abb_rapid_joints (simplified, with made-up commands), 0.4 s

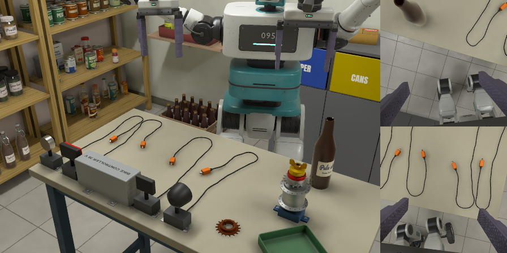R joints -3 115 40 111 -55 99 -120, 351 -340 285, 20 6 -98, -38 -92 -14, 128. L joints 139 21 -111 81 -45 97 -125, 430 97 292, 0 0 -100, 0 -100 0, 128. Torso joints 242. Base. Camera 1623 -31 735, -86 -15 -49, -16 99 -1
T_ROB_R: MoveAbsJ [-3.0,115.1,40.1,111.4,-55.4,99.0,-119.7], v10, fine, tool0;
T_ROB_R: g_MoveTo 128.0;
T_ROB_L: MoveAbsJ [139.5,20.5,-110.9,81.5,-45.0,96.9,-124.9], v10, fine, tool0;
T_ROB_L: g_MoveTo 128.0;
Set_torso [241.9];
Set_base [0.0,0.0,0.0];

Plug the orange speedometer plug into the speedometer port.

T_ROB_R: MoveAbsJ [14.0,99.3,19.1,111.8,-70.1,99.6,-117.8], v300, fine, tool0;
T_ROB_L: MoveAbsJ [139.5,20.6,-110.9,81.6,-45.1,96.9,-124.9], v10, fine, tool0;
Set_base [0.2,-0.1,0.0];
